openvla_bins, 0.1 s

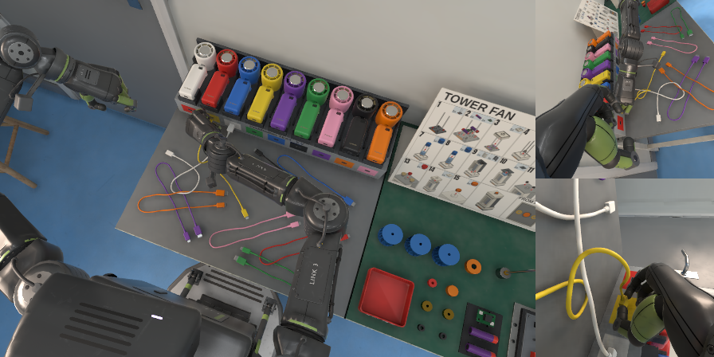R -173 -169 1024, 21 -49 85, -94 -33 4, 5, tips 19 32 107, 18 60 108, 6 45 62, -10 43 56, -22 42 51. L -355 -161 821, 0 31 95, -100 -7 3, 26, tips 16 -18 107, 16 -76 108, 6 -43 74, -10 -40 66, -22 -39 60. Base. Camera 951, 1 -32 -95

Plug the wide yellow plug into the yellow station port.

128 128 128 128 128 128 0 128 128 128 128 128 128 128 128 128 128 128 128 128 128 128 128 128 128 128 128 128 70 128 128 128 128 128 128 128 128 128 128 128 128 128 128 128 128 128 128
